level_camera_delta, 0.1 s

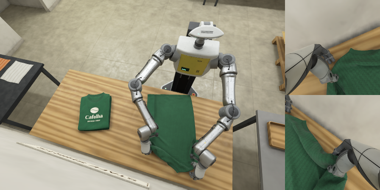R -13 1178 135, 16 97 15, -13 18 -98, 11, tips 16 32 133, 25 58 135, 6 60 135, -11 56 132. L 289 1181 -8, -11 97 21, 13 -20 97, 45, tips 14 -20 134, 25 -82 135, 7 -82 136, -11 -81 131. Base. Camera 1220, -5 89 46, 100 6 0

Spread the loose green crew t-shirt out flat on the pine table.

R498484494500500501501t499499500i500499500m500498500r500497500 L501486498499500500499t500500500i500500500m500500499r500500500 B500500500
